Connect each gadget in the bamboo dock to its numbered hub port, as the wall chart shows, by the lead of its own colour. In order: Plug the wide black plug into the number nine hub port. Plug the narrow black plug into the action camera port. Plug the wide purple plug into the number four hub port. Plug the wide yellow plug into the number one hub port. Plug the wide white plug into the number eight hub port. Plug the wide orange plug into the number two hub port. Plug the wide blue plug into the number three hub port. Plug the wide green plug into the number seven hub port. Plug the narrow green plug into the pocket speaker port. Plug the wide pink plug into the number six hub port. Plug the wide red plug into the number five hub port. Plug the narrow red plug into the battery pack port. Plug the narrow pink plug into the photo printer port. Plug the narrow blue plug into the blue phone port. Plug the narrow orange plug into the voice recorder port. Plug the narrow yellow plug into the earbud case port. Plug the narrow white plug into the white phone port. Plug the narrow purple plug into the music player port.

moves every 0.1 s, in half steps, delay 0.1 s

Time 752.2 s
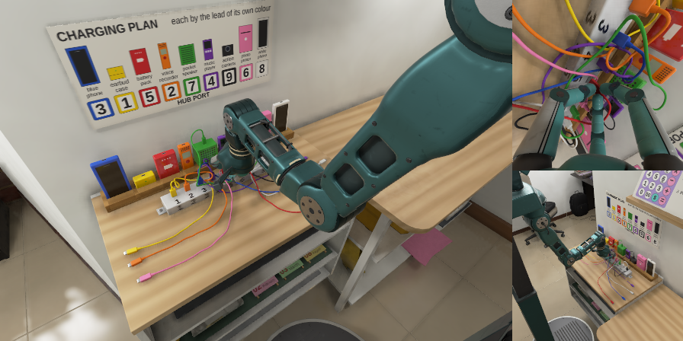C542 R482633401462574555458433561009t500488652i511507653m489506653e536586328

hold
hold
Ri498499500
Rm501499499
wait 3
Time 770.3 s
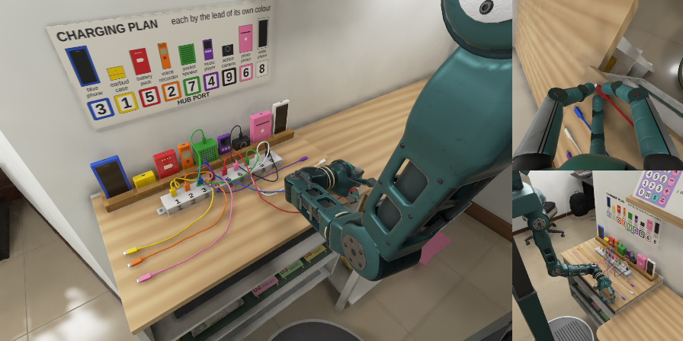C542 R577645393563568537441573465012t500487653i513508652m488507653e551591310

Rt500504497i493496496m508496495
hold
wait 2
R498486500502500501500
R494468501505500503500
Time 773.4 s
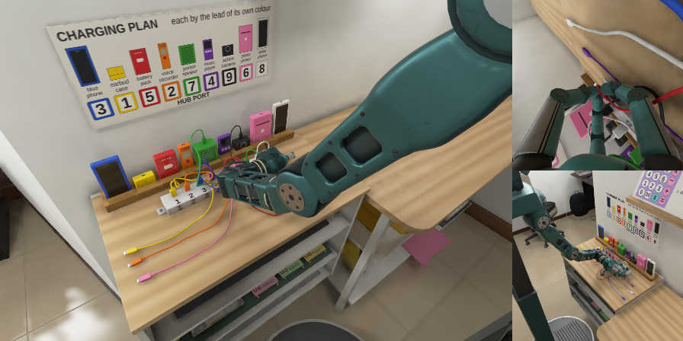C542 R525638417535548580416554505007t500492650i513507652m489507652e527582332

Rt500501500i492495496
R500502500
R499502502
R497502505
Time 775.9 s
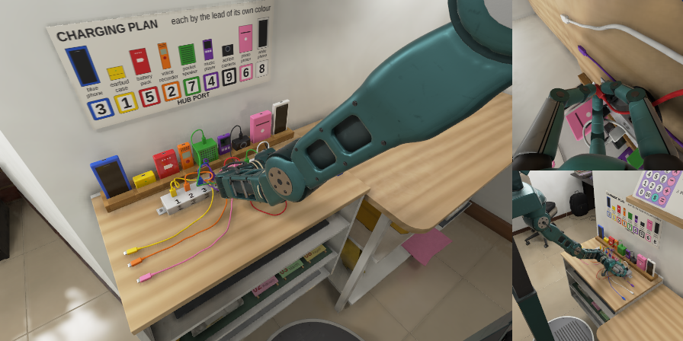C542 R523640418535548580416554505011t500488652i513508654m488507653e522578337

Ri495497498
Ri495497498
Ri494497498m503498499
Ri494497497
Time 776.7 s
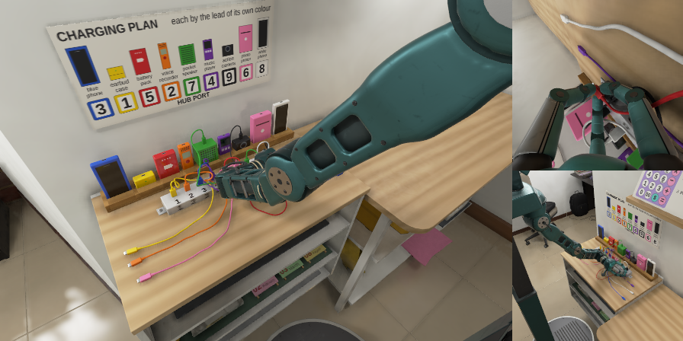C542 R523641418535548580416554505010t500488652i512507653m487507653e522578337

Ri494496496
Rt500501500i495497497m504498498
Rt500502499i494497497m505497497
R500500500i495497498
Rm505497498
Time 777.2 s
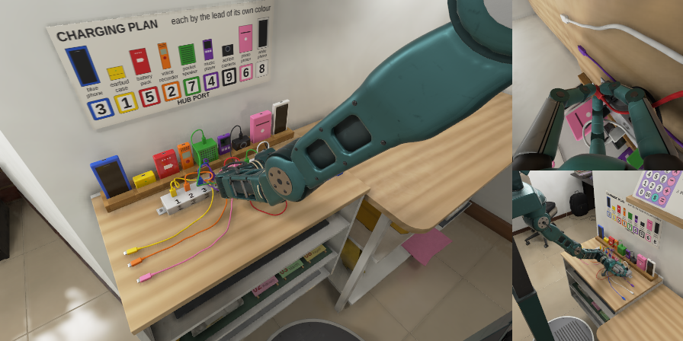C542 R523641418535548580416554505010t500488652i512507653m487507653e522578337

hold
R500500502
R500502502
hold
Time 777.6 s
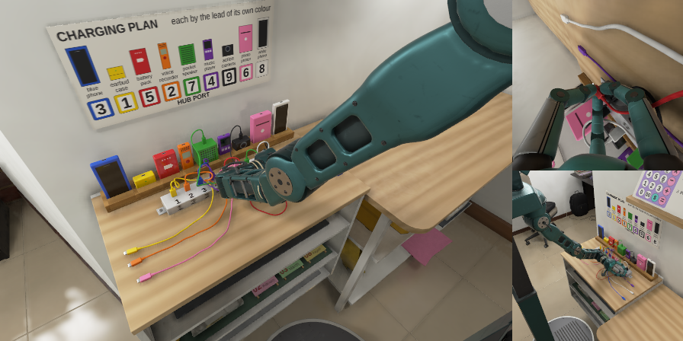C542 R524640418535548580416554505010t500489652i512507653m487507653e522578338

hold
hold
hold
hold
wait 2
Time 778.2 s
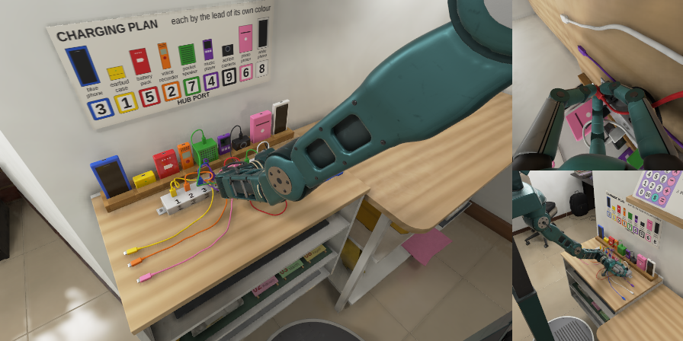C542 R524641418535548580416554505010t500489652i512507653m487507653e522578338

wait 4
Rt500507497i487493493m512493493
Rt500516491i477486484m523487484
Rt500524485i467481473m533481473
Rt500522485i466481471m534481472
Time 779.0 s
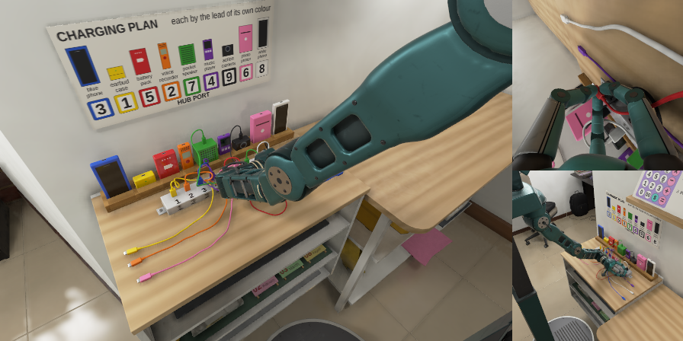C542 R524641418535548580416554505007t500492651i511506653m488507653e522578338

hold
Ri467481472
hold
R498498500
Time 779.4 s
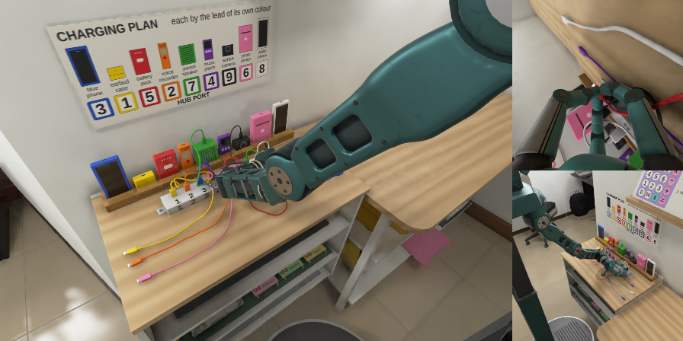C542 R524640418536548580416554506003t500496649i511506653m489506652e522578338

R500496498
R503494495
R505492495
R504492493t500512492
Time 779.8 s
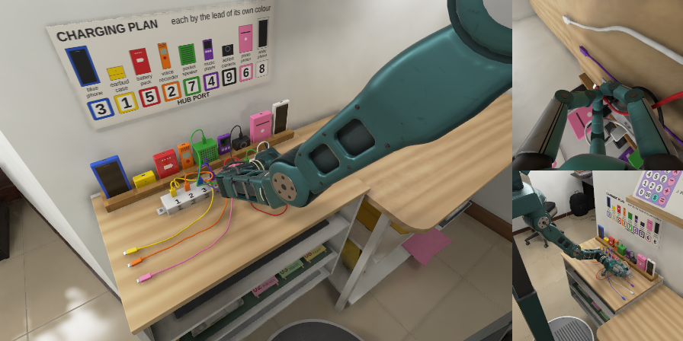C542 R524640418535548580416554505001t500501645i511506653m489506652e524580335

R503494495
hold
hold
hold
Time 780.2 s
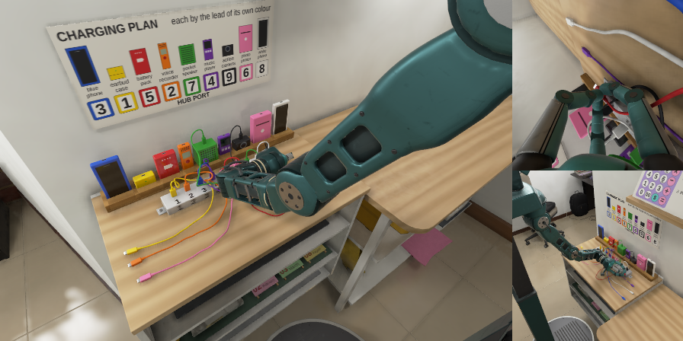C542 R525639417535548580416554505001t500501646i511506653m489506652e526582333

hold
hold
R500482498501504506500
R496462493503508512500
R488444485503510518500
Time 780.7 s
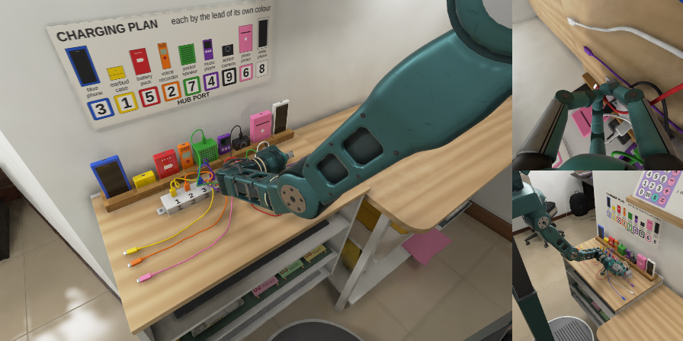C542 R524636417536548580414551507001t500501646i511506653m489506652e527582332

R476432479503510526500
R452424473504506538500
R429422466502502549500
R412434465501498553500
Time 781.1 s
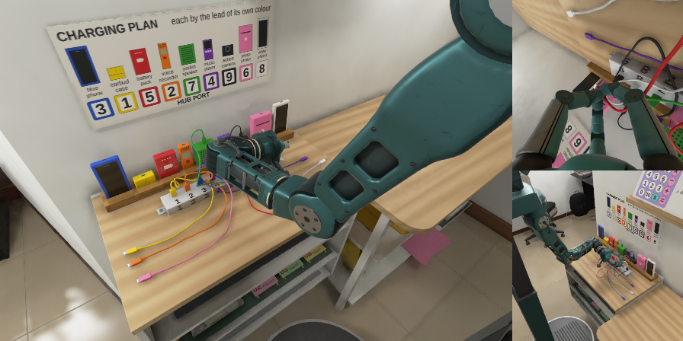C542 R514619410525556579404524513001t500501646i511506653m489506652e532586323

R401448468501494553500
R393462470499492554500
R390474472499494554500
R386482473497498552500
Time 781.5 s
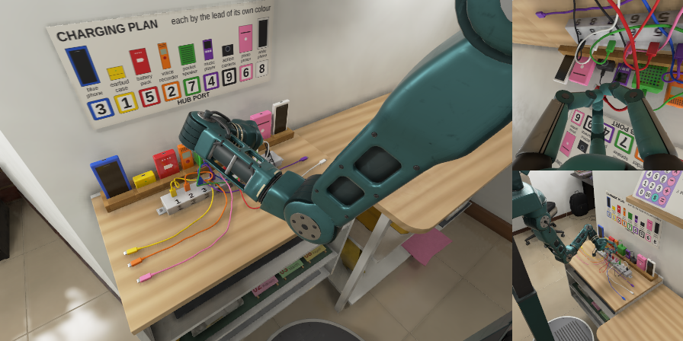C542 R494611404500560580401489509001t500501646i511506653m489506652e530586322

R386486473493500551500
R388492475487504553500
R393498476482510552500
R401502478476514550500
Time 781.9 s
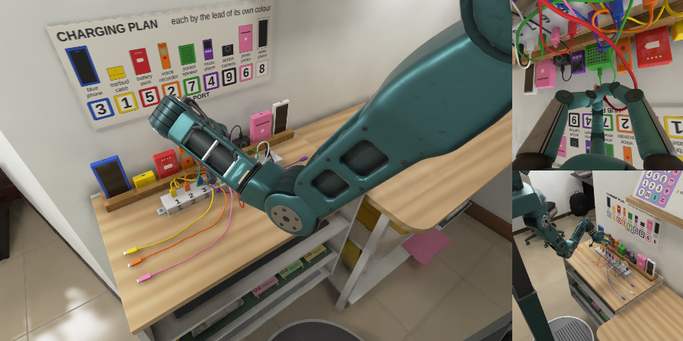C542 R468608398478561576413452513001t500501646i511506653m489506652e522583324

R412504485470518545500
R424506495466522538500
R436508502463524532500
R450510513461524526500
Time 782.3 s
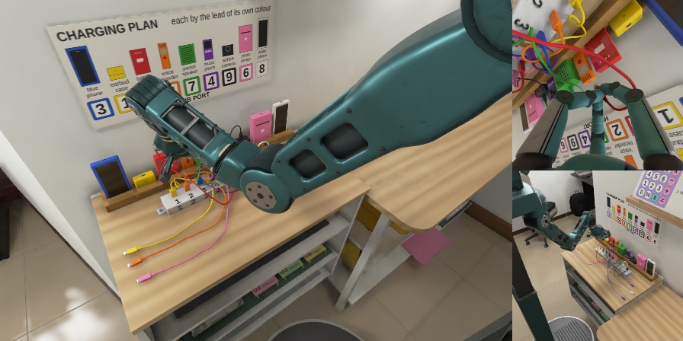C542 R450610395469568566435434538001t500501646i511506653m489506652e512576330

R462512520462520522500
R473514525469516516500
R480514528476510512500
R487510522485506508500
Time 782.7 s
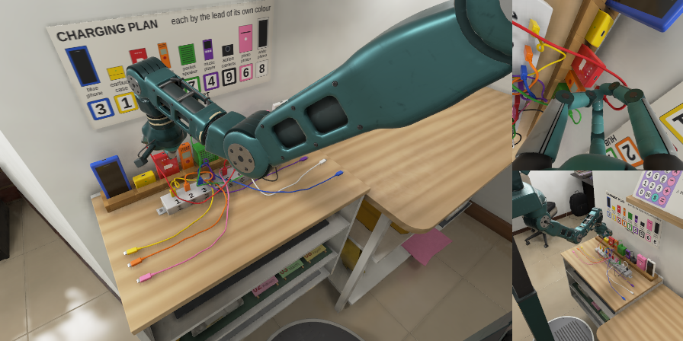C542 R441613400466579551453439564001t500501646i511506653m489506652e504565342

R491506513493502504500
R495502505496500501500
R500500502498500500500
hold
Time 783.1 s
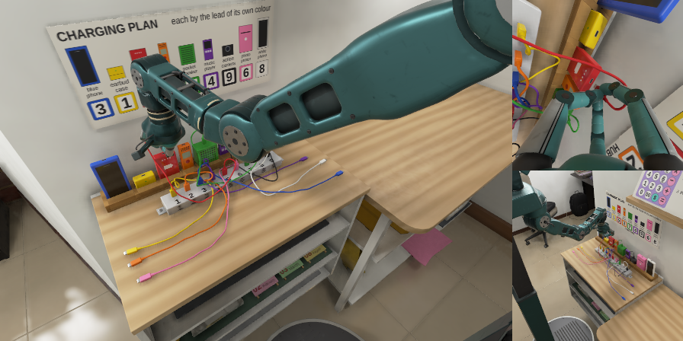C542 R440614401466580548455441567001t500501646i511506653m489506652e503563344

hold
hold
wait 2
R500504498
R498510499
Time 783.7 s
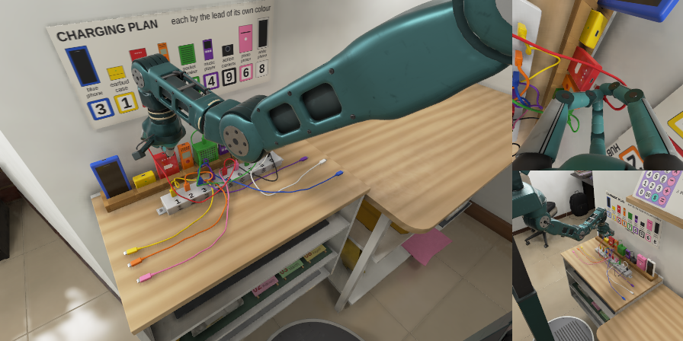C542 R440615401466580548455441567001t500501646i511506653m489506652e503563344

R500512500
R500508500
R500508500
R500508500
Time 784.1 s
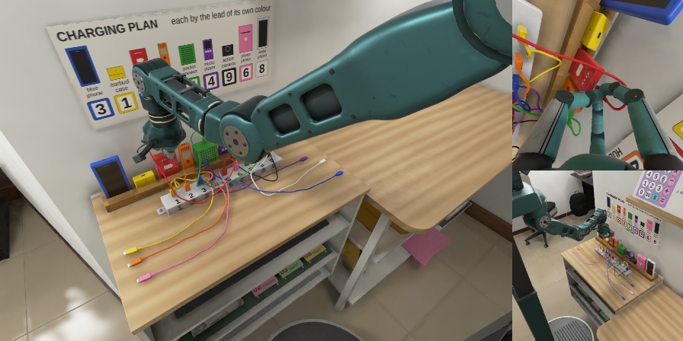C542 R440616401466580548455441567001t500501646i511506653m489506652e503563344

R500506500
R500506500
R500506500
R500508500
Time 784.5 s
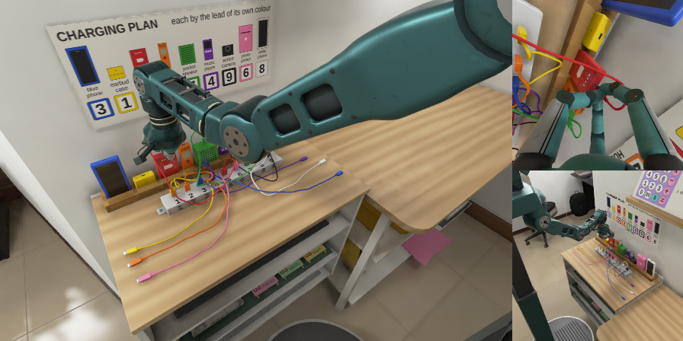C542 R440618401466580549455440567002t500502645i511506653m489506652e503563344

hold
hold
R499508502t500512491i465480470m534480471
R497508505
R496510507
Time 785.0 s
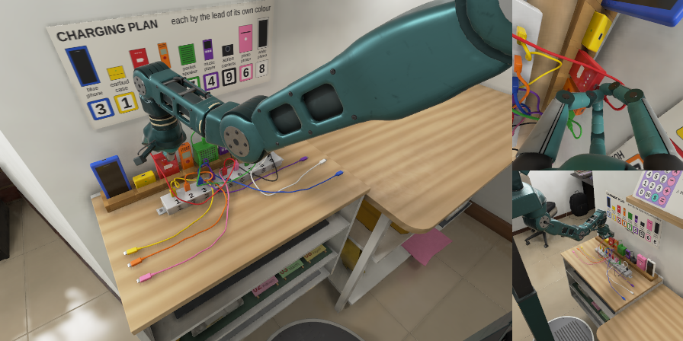C542 R439618401465580549455440566002t500502645i511506653m489506652e503563344

R496514507i465480469m535480470
R496518507
R497524505
R499530504
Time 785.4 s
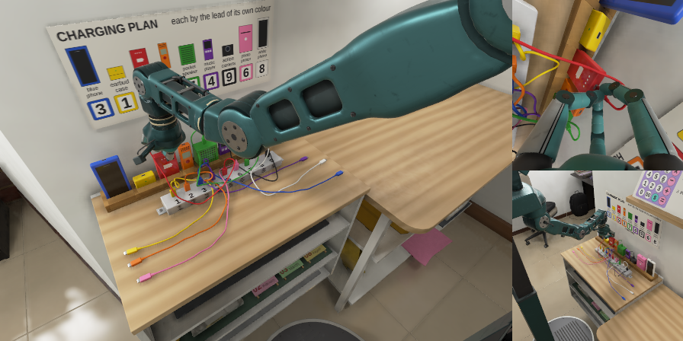C542 R439618403465580549455440566002t500503644i511506653m489506652e502561345

R499532502
R499528502498500499500
R499520502t500505497
R500512502t500501500
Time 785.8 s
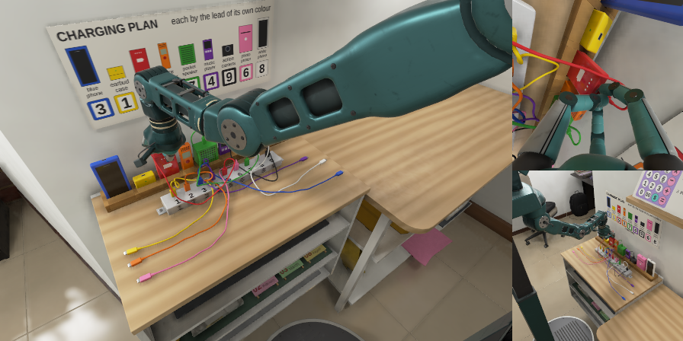C542 R438620403465579549456439566007t500511638i510506652m489506652e502561346

R502506500t500501501i465480470m536479469
R502502500t500500501
R503498495
hold
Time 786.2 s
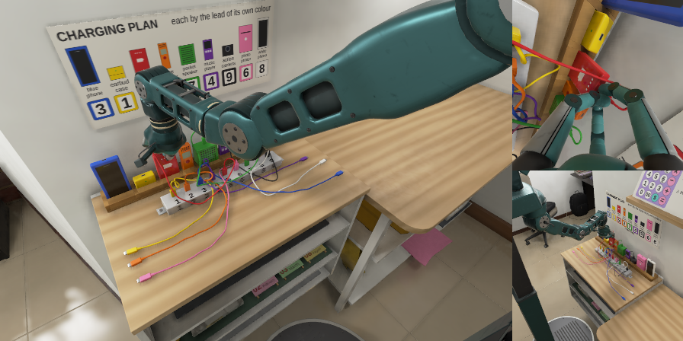C542 R439620402465580549455440566007t500513639i510506652m490506652e503563345

Ri465480469
R502500500
hold
hold
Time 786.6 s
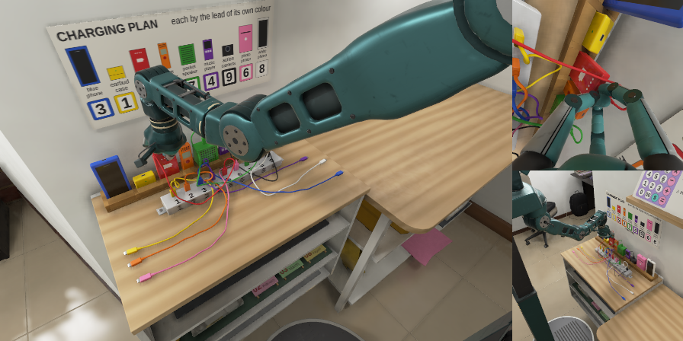C542 R439620402465580549455440567007t500513639i509505653m490506652e503563344

hold
R500500500t500499501i466480470m534480470
Rt500490507i476486482m524486482
Rt500479511i494497495m507496495
Rt500477512i505503500m496502500
Rt500477511i506504500m495503500
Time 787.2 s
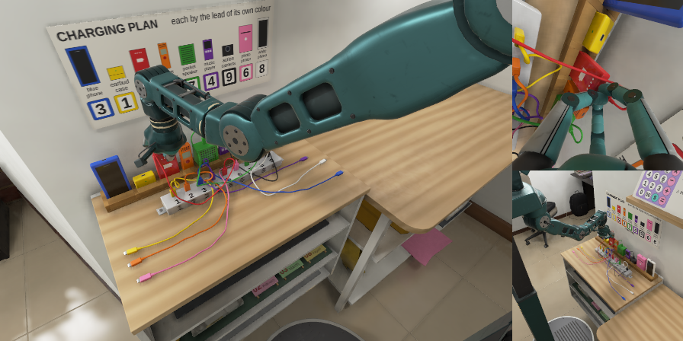C542 R439620402465580549455440567004t500506642i510506652m489506652e503563344

Rt500478510
hold
hold
hold
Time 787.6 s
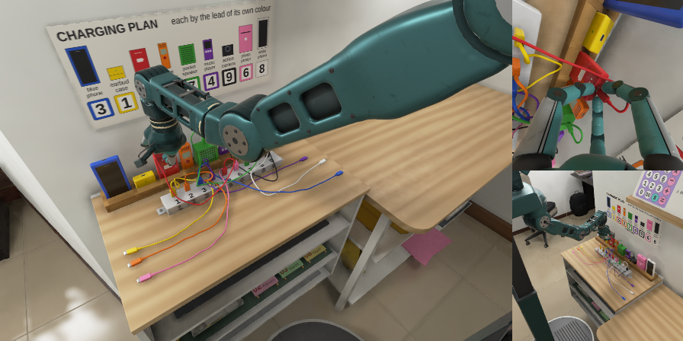C542 R439620402465580549455440567017t500485652i515509653m485509652e503563344

Rt500498501
hold
R500500500502500500500
hold
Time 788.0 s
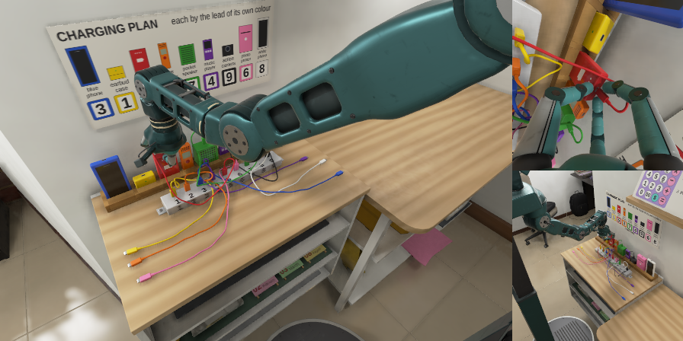C542 R439620402465580549455440566019t500483653i515509653m485509653e503563344

R500500500502500500500
R499496502
R499494502502500500500
R499490504502500501500
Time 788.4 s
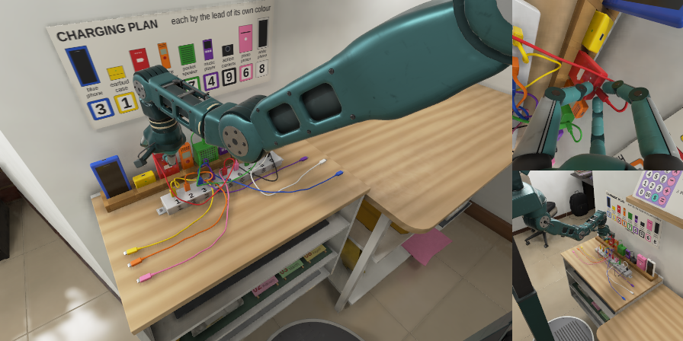C542 R439619402466580550455439566019t500483653i515509653m485509653e503563344

R499486502505500503500
R499484502505500503500
R499484502505500503500
R499486502
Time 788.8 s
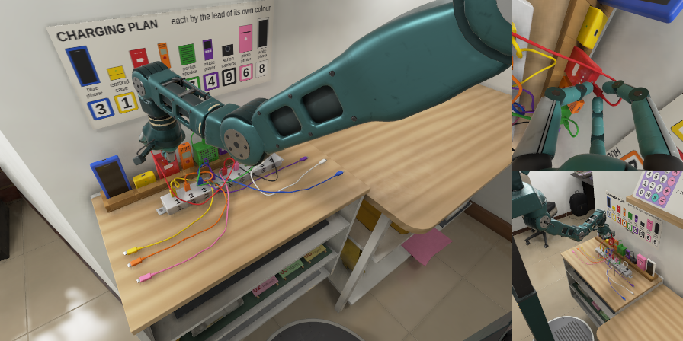C542 R439616403464577552456437564019t500483653i515509653m485509653e504564343

R500492500
hold
R500500500
hold
hold
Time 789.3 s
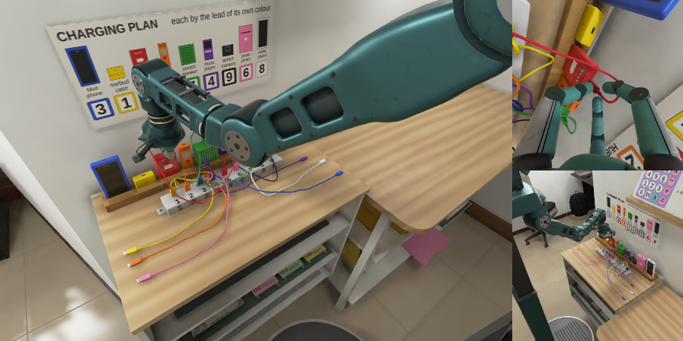C542 R439615403464577553456436563019t500483653i515509653m485509653e504564343

hold
R500500498500500502500t500504500i496498500m503498500
R501498496t500504498i495497498m505497498
Rt500512494i486492492m514492492
R501500498t500501500i499499500m501500500
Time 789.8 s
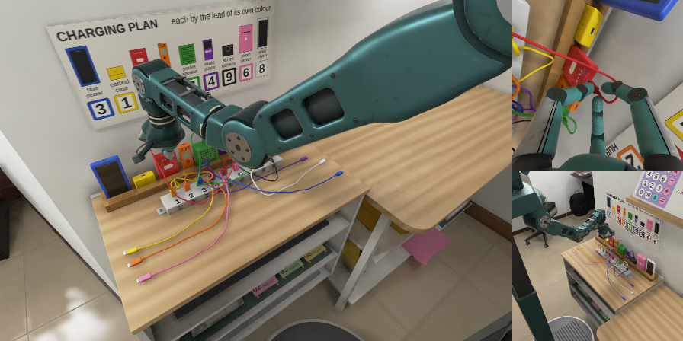C542 R439615402463576553457435563013t500485652i513507652m487508652e504565343

Rt500506498i493496497m507496497
R500502500t500510495i486492492m513492492
Rt500513493i483490489m517490489
R500504500t500509496i487492492m513492492
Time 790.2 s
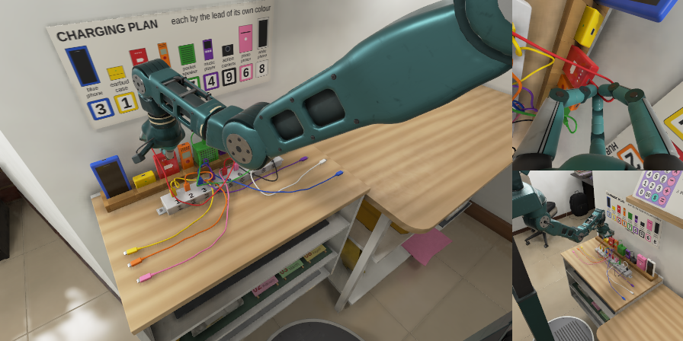C542 R439615402463576553457435563003t500491650i509505651m491505650e504565343

Rt500503499i489494494m511494494
Rt500501500i491495495m509495495
Rt500500501i493496496m507496496
Rt500498502i495497498m505497498
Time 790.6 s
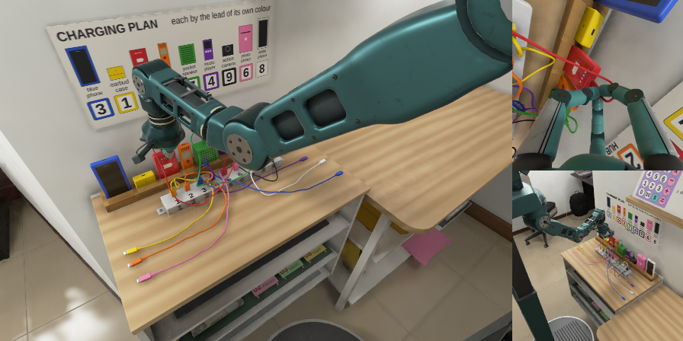C542 R439614402463576553457435563000t500495648i508505651m491505650e504565342

Rt500496502i497498499m503498499
R500508502t500496502i498499499m502499499
R500510502t500496502i498499499m501499499
R500512502t500497502i499500500m501500500
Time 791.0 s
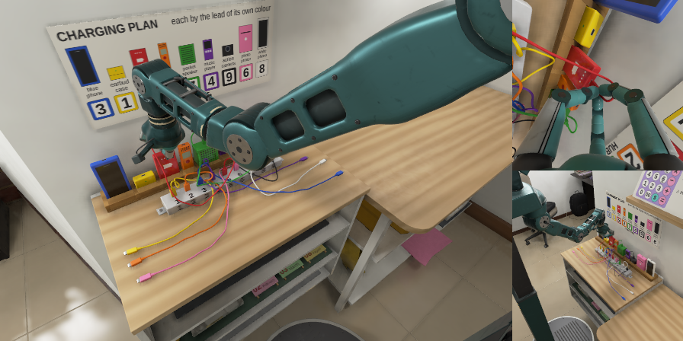C542 R439614402463576553457435563002t500493650i509505651m491505651e504565342

R502512501
R502512500t500498501m500500501
R502512500t500497501i502501501m499500501
R502512500t500497501
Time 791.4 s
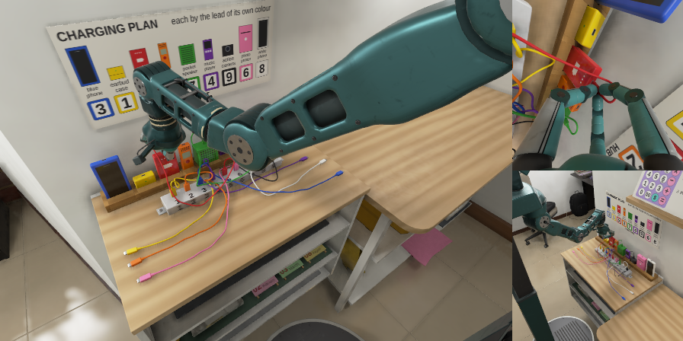C542 R439615402463576553457435563007t500490651i510506652m489506652e505565342

hold
hold
Ri498499499
hold
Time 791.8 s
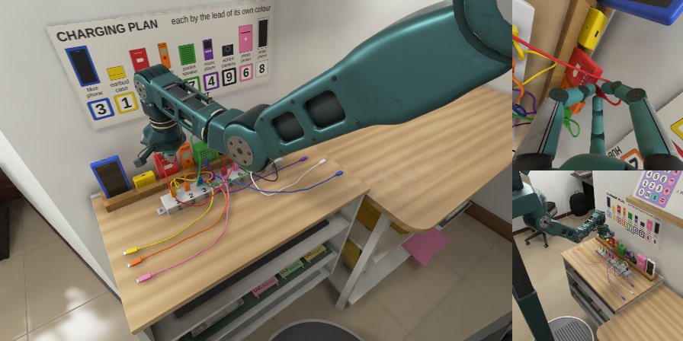C542 R439617402463576553457436563012t500487652i513508653m487507653e505566342

Ri497498498m502499499
hold
Ri496498498m503498499
hold
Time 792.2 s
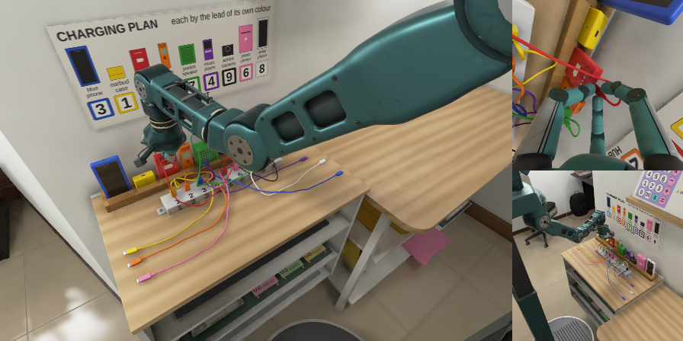C542 R439617402463576553457436563012t500487652i513507653m487507653e505566342

hold
R501500498i496498498
R501502498i495497498m504498498
R501504498
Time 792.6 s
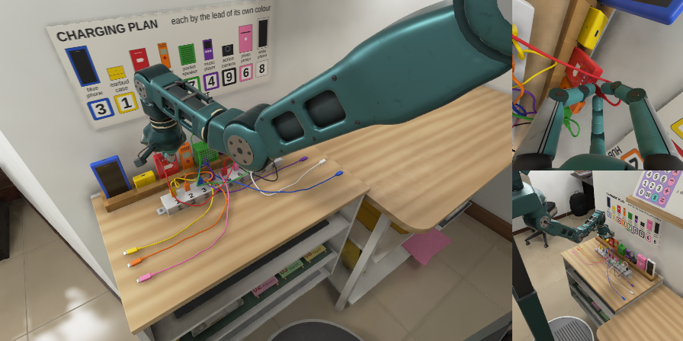C542 R439617402463576553457436563012t500487652i513507653m487507653e505566342

R501504498
R502506500i495497498
Rm505497498
hold
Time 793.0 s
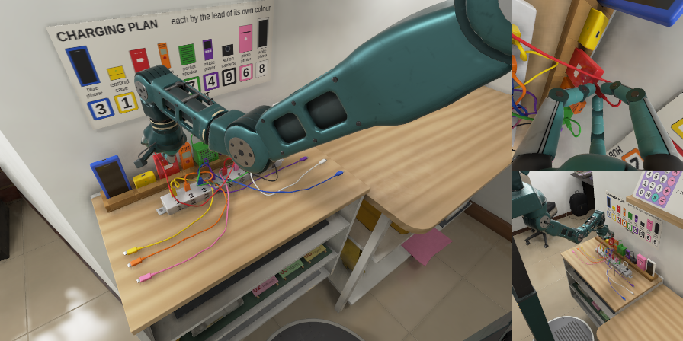C542 R439617401463576553457435563011t500487652i512507653m487507653e505566342

R500504500
Ri494497498m505497497
hold
hold
